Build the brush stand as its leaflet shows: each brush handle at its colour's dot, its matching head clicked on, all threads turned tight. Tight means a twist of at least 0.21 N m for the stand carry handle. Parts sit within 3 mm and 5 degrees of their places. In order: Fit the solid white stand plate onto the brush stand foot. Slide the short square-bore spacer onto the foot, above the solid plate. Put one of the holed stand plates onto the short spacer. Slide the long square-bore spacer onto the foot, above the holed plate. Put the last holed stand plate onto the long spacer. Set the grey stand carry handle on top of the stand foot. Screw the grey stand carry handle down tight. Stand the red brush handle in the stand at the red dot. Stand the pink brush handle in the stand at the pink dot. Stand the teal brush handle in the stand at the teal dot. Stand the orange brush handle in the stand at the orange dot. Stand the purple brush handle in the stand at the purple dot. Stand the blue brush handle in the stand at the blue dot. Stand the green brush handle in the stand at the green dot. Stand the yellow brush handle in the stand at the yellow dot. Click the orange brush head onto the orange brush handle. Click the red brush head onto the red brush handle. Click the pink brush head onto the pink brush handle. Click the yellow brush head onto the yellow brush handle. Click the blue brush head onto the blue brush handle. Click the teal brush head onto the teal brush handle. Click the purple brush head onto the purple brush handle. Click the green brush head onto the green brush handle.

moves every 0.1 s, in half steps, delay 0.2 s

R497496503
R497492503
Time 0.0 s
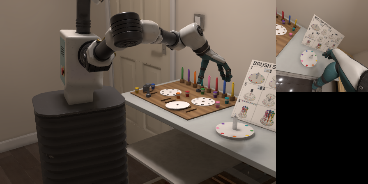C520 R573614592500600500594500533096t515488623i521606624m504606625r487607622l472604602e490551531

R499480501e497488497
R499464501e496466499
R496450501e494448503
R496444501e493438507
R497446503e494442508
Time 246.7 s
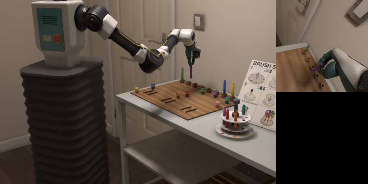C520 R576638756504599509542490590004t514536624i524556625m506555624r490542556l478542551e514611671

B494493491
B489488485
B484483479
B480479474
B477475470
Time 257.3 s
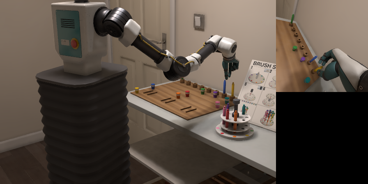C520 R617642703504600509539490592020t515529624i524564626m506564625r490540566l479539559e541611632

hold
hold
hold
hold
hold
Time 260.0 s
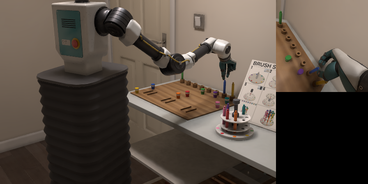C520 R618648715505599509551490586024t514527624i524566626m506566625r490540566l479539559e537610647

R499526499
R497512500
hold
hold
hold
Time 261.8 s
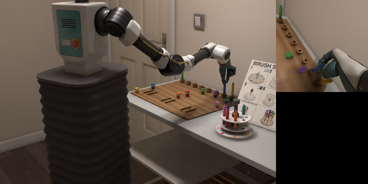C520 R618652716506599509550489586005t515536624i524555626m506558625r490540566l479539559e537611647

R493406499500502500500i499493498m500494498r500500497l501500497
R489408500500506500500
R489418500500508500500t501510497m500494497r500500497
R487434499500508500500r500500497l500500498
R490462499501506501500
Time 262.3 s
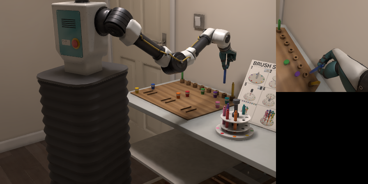C520 R617629715507599509553489584003t515537624i525553626m506557625r491540561l480539555e540608647

R496484499
R499496499500500500500t501511497i498495498r499501498l500501499
hold
hold
Rr500502499l500501499
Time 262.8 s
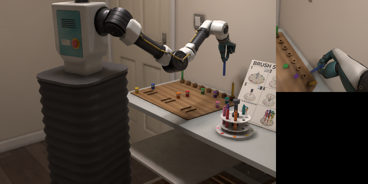C520 R616623715507599509556489582004t515536624i524553626m506557625r490540558l479540552e540607647

R494496500
hold
hold
Rt502511496r499501499l500501500
hold
hold
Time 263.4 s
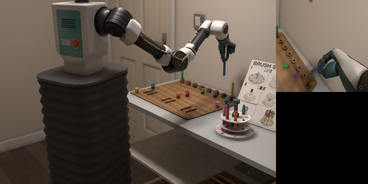C520 R616623715507599509556489582004t515536624i524553626m506557625r490542556l478541551e540607647

B497499496
B488498484
B475496467
B463494452
B454492441
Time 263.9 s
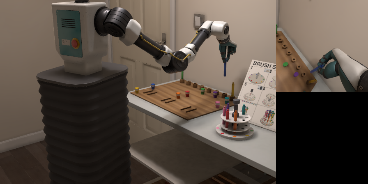C520 R617624708506599508559489580004t515537624i524554626m506557625r489543556l478542551e538608637

R492492491 B450492436
B449492435
B455493441
B463494451
B474496465
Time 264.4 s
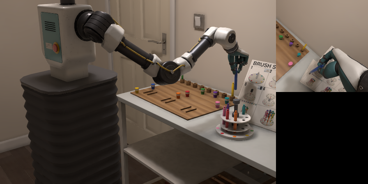C520 R612622640509599508575488565004t515537624i524554626m506557625r489543556l478542551e520607592

B487498482
hold
hold
hold
hold
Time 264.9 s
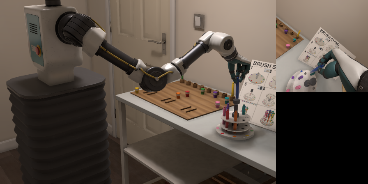C520 R607623618509599507581489558004t515537624i524554626m506557625r489543556l478542551e513607581

hold
hold
hold
hold
R497500503
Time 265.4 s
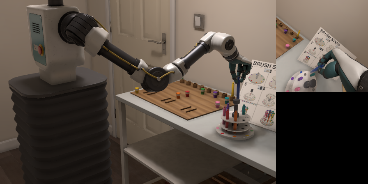C520 R607623618509599506581489558004t515537624i524554626m506557625r489543556l478542551e513607580

R494512506500502500500
R490526507500504500500
R492540506
R494546503
R497540500
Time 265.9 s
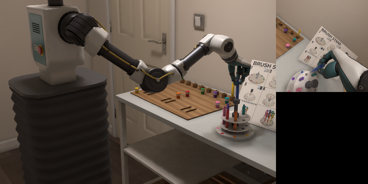C520 R606627619509599506582489557004t515537624i524554626m506557625r489543556l478542551e511610581

R497530500
R499512501
hold
hold
hold
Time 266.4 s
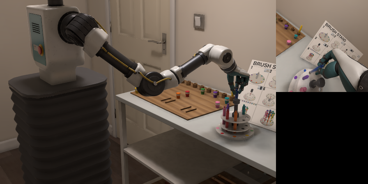C520 R607636619509599506582489557004t515537624i524554626m506557625r489543556l478542551e509612581

hold
hold
R496496499
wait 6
R497494500
hold
R497496500
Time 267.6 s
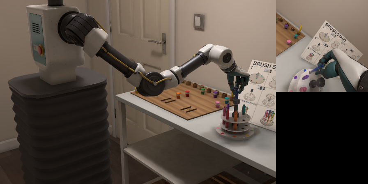C520 R606636619509599506582489557004t515537624i524554626m506557625r489543556l478542551e509612580

R497500500501500501500
R497502500
R499502499500502503500
R497502500
R497504500
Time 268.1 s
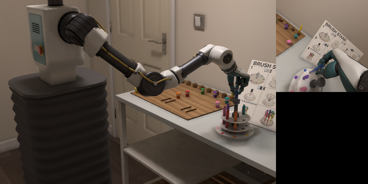C520 R607637619508599507582490556004t515537624i524554626m506557625r489543556l478542551e509612580

R497506500
R497506500
R496502501
hold
R497496500
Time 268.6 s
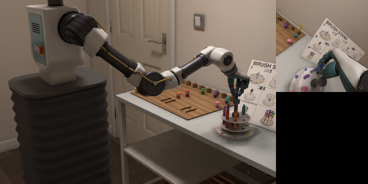C520 R606639619507600507582490556004t515537624i524554626m506557625r489543556l478542551e509612580

hold
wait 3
R499512501
R499530501
R496538501500498500500
R496538501
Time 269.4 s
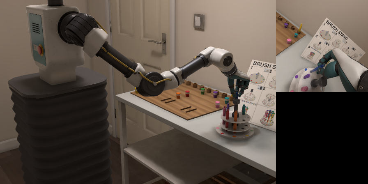C520 R607642619507600507582490556004t515537624i524554626m506557625r489543556l478542551e508613581

R496534501
R496528501501500499500
R497514500
R497502500
hold
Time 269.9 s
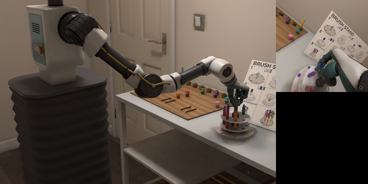C520 R606652619507599507582490557004t515537624i524554626m506557625r489543556l478542551e507614581

hold
Rt501505499i499497499m500497499
Rt500499500i500499500m500499500
Rt500498500i500502500m500502500
Rt500496500i500504500m500504500
Rt500494500i501513500m500508500r500499502l500499501
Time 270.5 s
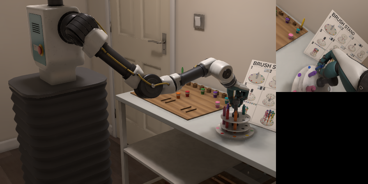C520 R607652619508599507582490556006t515534624i524554626m506558625r489543556l478542551e507614581

R497492500i500511499m500507500r501497503l501498505
R496470501t500498500i499506499m500503500r500498506l500499503
R493448507500502500500i499500500r500499504l501499505
R483448525500508500500m500499500r500500503l501499504
R474460542499512499500r500500502
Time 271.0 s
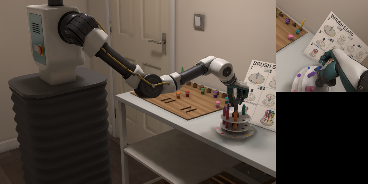C520 R606647619508599507582490556020t515530624i524565625m506565625r490540561l478540555e507614581

R479476532497508500500r500500502l500499502
Rr500500502
Rr500500502l500500501
R499498499r500500502
hold
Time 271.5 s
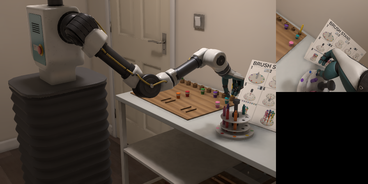C520 R603642625508600506585490551019t515530624i524564626m506564625r490540564l478539559e505615585

hold
hold
R497496503
R497496503
hold
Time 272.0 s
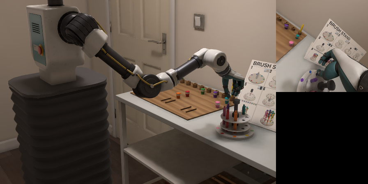C520 R603642625508600506585490551019t515530624i524564626m506564625r490540565l478539559e505615586

hold
B501501503
B506504511
B512508523
B518512536
B523515547
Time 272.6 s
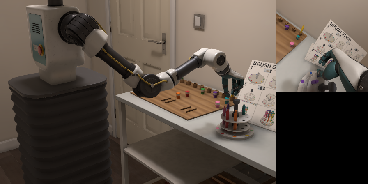C520 R603641631508599506584490553019t515530624i524564626m506564625r490540565l478539559e507615592

B528519556
B531522564
B534524570
B535525573
B536526575
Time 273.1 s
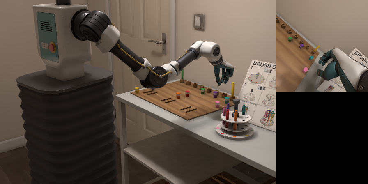C520 R601642686506600508571490570019t515530624i524564626m506564625r490540565l478539559e516615630

B536527575
B535525572
B532523567
B529521560
B525518551
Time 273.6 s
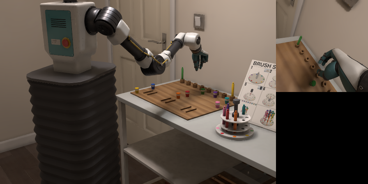C520 R580642758504600509549490587019t515530624i524564626m506564625r490540565l478539559e514616680

B520514542
B515510531
B509505518
B503502507
hold
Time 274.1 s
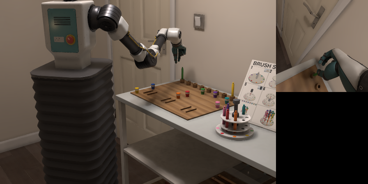C520 R558642796503600509534490594019t515530624i524564626m506564625r490540565l478539559e507616704

hold
hold
hold
hold
R497496500
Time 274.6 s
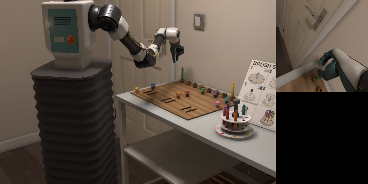C520 R557642796502600510533490594019t515530624i524564626m506564625r490540565l478539559e507615704

hold
hold
hold
R513502490t500498500i500502500m500502500
R530506482
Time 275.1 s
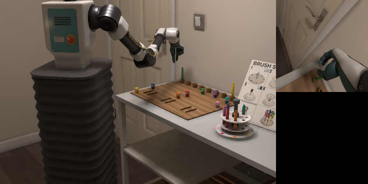C520 R557642797502600510533490594019t515530624i524564626m506564625r490540565l478539559e507615704

R544510473501502499500
R547514470501504499500
R534516477
R517514489
R504508496
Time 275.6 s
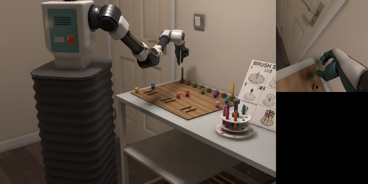C520 R567645791503599510535490593023t515528624i524566626m506566625r490540565l478539559e513614700

R499500499
hold
hold
hold
hold
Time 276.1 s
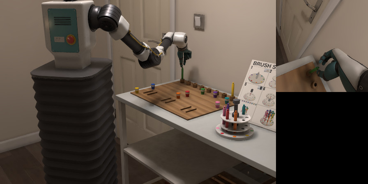C520 R569647791503599510535489593023t515528624i524566626m506566625r490540565l478539559e513614699

R496512499499500499500
R497528500
R497532500
R499524499501500499500
R497512497
R497502497
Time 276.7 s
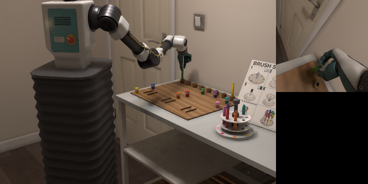C520 R569654791504599510535490593023t515528624i524566626m506566625r490540565l478539559e512615700

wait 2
Rt500506500i500494500m500495500
hold
Ri500494500
Rt500505500i500494500m500495500
Rt500504500i500494500m500495500
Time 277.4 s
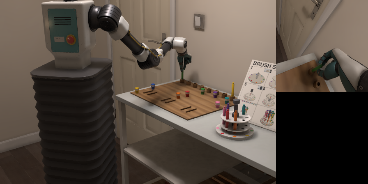C520 R569655791504599510535489593014t515533624i524561626m506562625r490540565l478539559e511616699

Rt500504500i500493499m500495500
Rt500500499i500496500
R499492499t500505498i499497499m500499499
R499468499t501510496i499497498m500498498r500501498l501500498
R497438497t501514496i498496498m499496498r500500497
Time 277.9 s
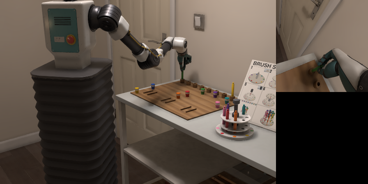C520 R569655791504599510535489593007t515534625i524555626m507557626r490540565l478539559e512615699

R493412487500494500500i499495498l501501497
R489408475500488500500t501511497r500500497
R486444463500484500500t501509497i499493497m500494497r500500497l501500498
R486488460500484500500l500500498
R492504475500488500500r500500497l500500498
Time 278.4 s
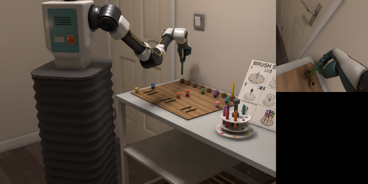C520 R568637787504599510529489595004t515538624i524555626m506558625r490540562l479540556e517614694

R494498492i498496499l500500498
hold
R497496500t502510497m500495498r500501498l500501498
hold
B497498496
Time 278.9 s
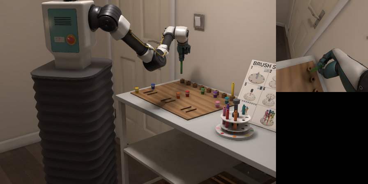C520 R566638783503599510523489597004t515537624i524555626m506558625r490540559l479540553e519615690

Rt501510497i499494498r500501499l500501499 B492495490
B485491483
B480487476
Rr499501499 B474484469
B470482464
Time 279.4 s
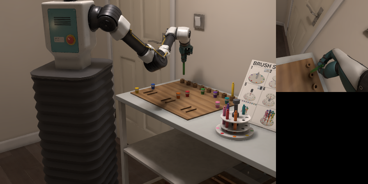C520 R572638773503599510526490596004t515537624i524555626m506558625r490542557l478542552e522615678

B466479460
B463478456
B461477453
B460476452
B459475451
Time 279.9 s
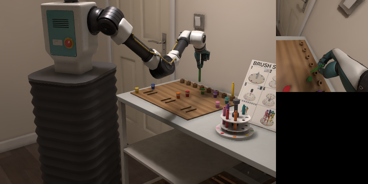C520 R590638728505599510541489591004t515537624i524554626m506558625r490542556l478542551e527615641

B459476451
B461477453
B463478456
B467480461
B470482464
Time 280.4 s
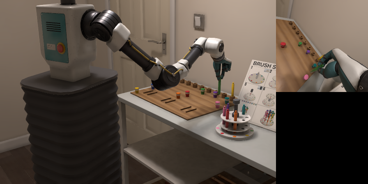C520 R603638670507599509557489582004t515537624i524554626m506558625r490542556l478542551e525615598

B475485470
B480488476
B486491483
B492495490
hold
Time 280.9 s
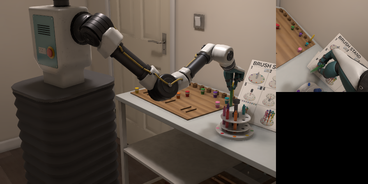C520 R606638633508599508566489574004t515537624i524554626m506558625r490542556l478542551e520615573

hold
hold
hold
hold
hold
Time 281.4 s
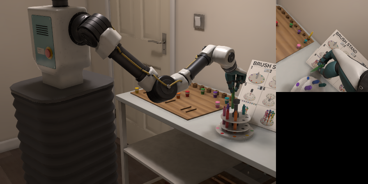C520 R606638631508599507567489574004t515537624i524554626m506558625r490542556l478542551e520615572

hold
hold
hold
R497472500
R499448496
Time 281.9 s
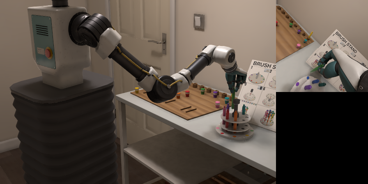C520 R606638630508599508567489574004t515537624i524554626m506558625r490542556l478542551e520615571

R503428480500498500500
R509426460500494500500
R520440435500492500500
R526466418500490500500
R527494414501488501500
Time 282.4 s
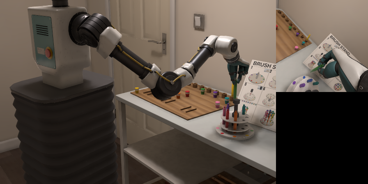C520 R608623624508599508564489576004t515537624i524554626m506558625r490542556l478542551e526607563

R524516419503490500500
R517542443501494499500
R507560473500496500500
R500556492t500509497r500501500
R497540500
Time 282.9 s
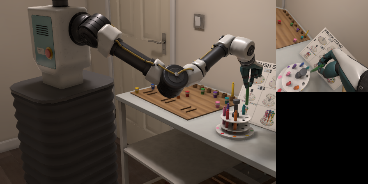C520 R615628604507599509558489581004t515537624i524554626m506558625r490542556l478542551e527601549

R497518500
hold
hold
R497496500
hold
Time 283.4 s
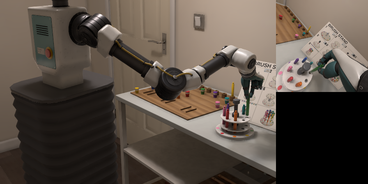C520 R615636604506599509558489581004t515537624i524554626m506558625r490543556l478542551e526603550

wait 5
R496500499
R496506499
R497508500
R497508500
R497506500
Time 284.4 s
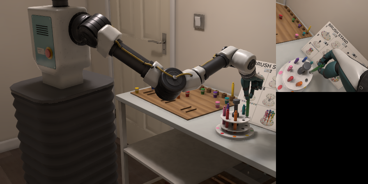C520 R615637604506599509558489581004t515537624i524554626m506558625r490543556l478542551e525603550

R496506501
R496502501
hold
hold
hold
